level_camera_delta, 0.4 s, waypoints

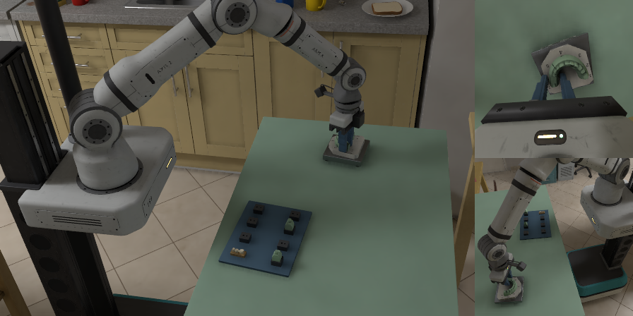R 234 917 1262, 1 100 1, 60 -1 80, 24. Base. Camera 968, -5 60 80, 100 8 0

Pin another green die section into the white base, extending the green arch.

R500490500500500500509 B501500500
